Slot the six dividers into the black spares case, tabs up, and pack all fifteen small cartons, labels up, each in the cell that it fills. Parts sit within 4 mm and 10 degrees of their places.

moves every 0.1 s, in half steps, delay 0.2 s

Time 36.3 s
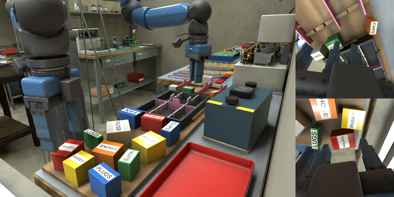C519 R458552341500600500469500405064e416488409 L544550437499600500535500406022e484487489

L552504571502440499500
L545504559502448499500
L534502544502458499500
L519500524501476497500
L506500508
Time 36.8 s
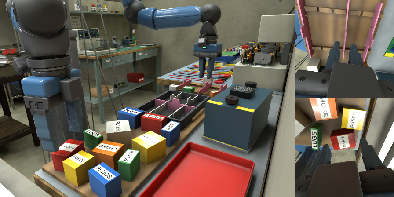C519 R458552341500600500469500405064e416488409 L558551456499600500581500441022e488487493

L500500500500500500500
hold
L500502500
L498520501500502500500
L497536499
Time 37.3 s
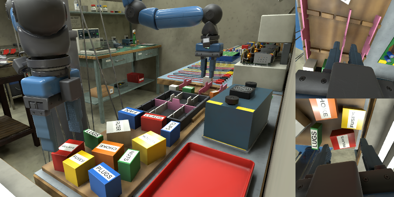C519 R458552341500600500469500405064e416488409 L559551457500600500583500444022e488487493

L497540499
L500538500
L500526500
L500512500500502500478
hold
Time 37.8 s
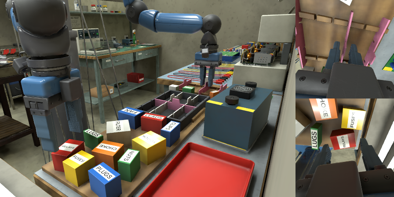C519 R458552341500600500469500405064e416488409 L559561457500600500582500443022e489486492

hold
hold
hold
hold
L500496500
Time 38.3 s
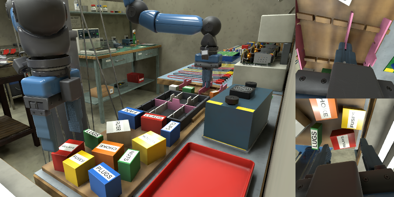C519 R458552341500600500469500405064e416488409 L559562457500600500582500443002e489486492

L500470500
L497444499
L491432489500512500500
L482436477500528500500
L474460463500544500500
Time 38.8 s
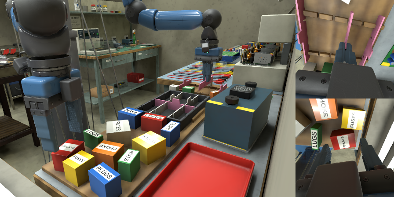C519 R458552341500600500469500405064e416488409 L558551456500600500580500440002e487487493

L465488454500554500500
L464500452500558500500
L464502452500560500500
L462500451501560502500
L462500451501560502500
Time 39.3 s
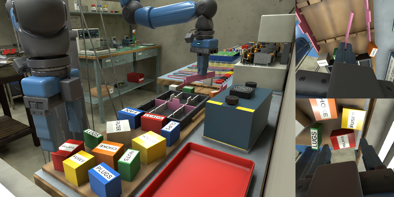C519 R458552341500600500469500405064e416488409 L550546446500600500546500411002e485487492

L464500450498558501500
L464500452498558501500
L463500453500560500500
L462502451500560500500
L464502450498558501500
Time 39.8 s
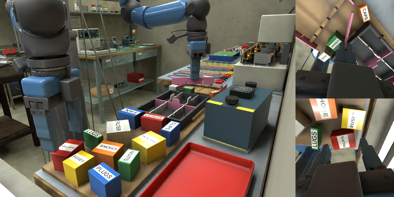C519 R458552341500600500469500405064e416488409 L540547432500600500490500400002e484487489

L465504454498556501500
L474520465500542500500
L483536481500524500500
L492526492
L499508498500502500500
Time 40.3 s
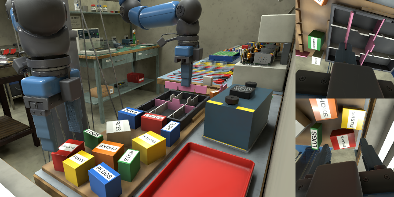C519 R458552341500600500469500405064e416488409 L531550421500600500445500416002e484486485

hold
hold
L501504502
L499508503
L498514501
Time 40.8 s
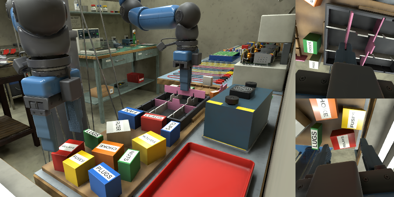C519 R458552341500600500469500405064e416488409 L531553420500600500443500418002e484486484

L500518500
L500522500
L500524500
L500522500
L500516500
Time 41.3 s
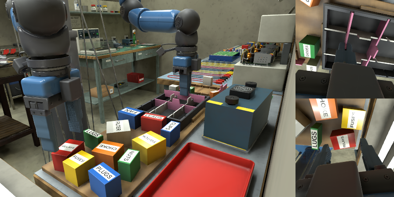C519 R458552341500600500469500405064e416488409 L530558420500600500443500418002e484486484

L500508500
hold
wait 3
L499500503
hold
hold
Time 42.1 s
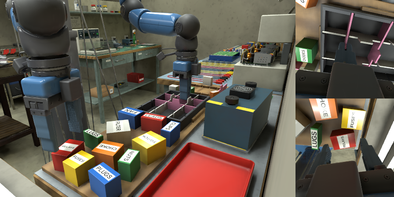C519 R458552341500600500469500405064e416488409 L531561420500600500443500418002e485486484

hold
L500500500500500500510
L500500500500500500508
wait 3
L500500500
L500484500
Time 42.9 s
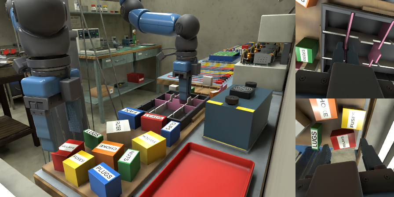C519 R458552341500600500469500405064e416488409 L530561420500600500443500418010e485486484

L500454500
L502440514500488500512
L507448536500468500500
L508468555500452500500
L511488567500442500500
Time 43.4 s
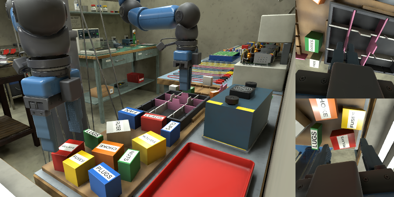C519 R458552341500600500469500405064e416488409 L531551423500600500449500414010e484486486

L511502571500436500500
L511506571500436500500
L513506571500436500500
L513504571500436500500
L511504571500436500500
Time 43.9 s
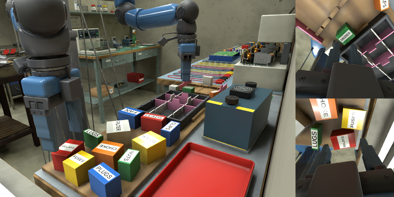C519 R458552341500600500469500405064e416488409 L534549443500600499510499401022e476488498

L511506571502436499500
L513506571502438499500
L513504571500438500500
L510504565500442500500
L509504553502452499500
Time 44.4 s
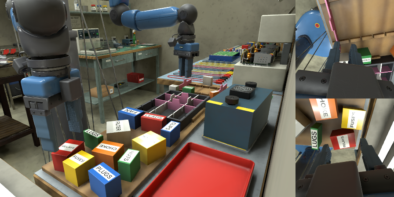C519 R458552341500600500469500405064e416488409 L537551461500600499561500421022e470488502

L506502534502468499500
L503500516
L502500504500498500500
L500500500
hold
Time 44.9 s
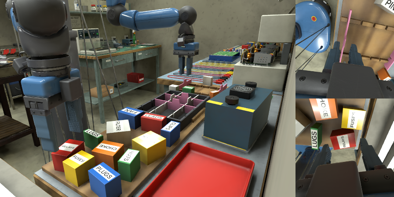C519 R458552341500600500469500405064e416488409 L539551471500600499583500444022e466488503

L497510499
L497530499
L500542500
L500540500
L500530500
L500518500
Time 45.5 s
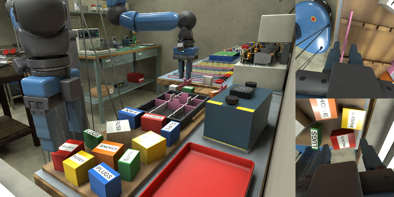C519 R458552341500600500469500405064e416488409 L539558471500600500583500444022e467488503

L500508500500500500478
hold
hold
hold
hold
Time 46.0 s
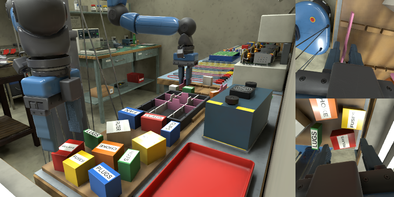C519 R458552341500600500469500405064e416488409 L539562471500600500583500444022e467488503

hold
L500500500
hold
L500484500
L500454500
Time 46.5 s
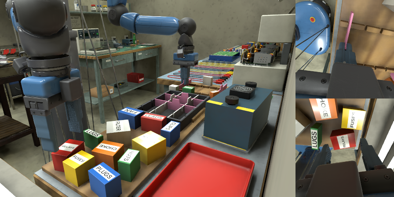C519 R458552341500600500469500405064e416488409 L539562471500600500583500444002e467488503

L497436488500508500500
L489432470500520500500
L482448447500534500500
L477476425500550500500
L475496411501558502500
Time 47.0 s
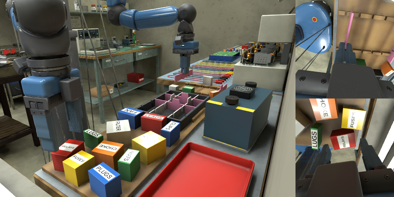C519 R458552341500600500469500405064e416488409 L538548466501600500576499435002e466488503

L473500407501560502500
L472502408498560501500
L472502410498562501500
L474500409498562501500
L472500408498560501500
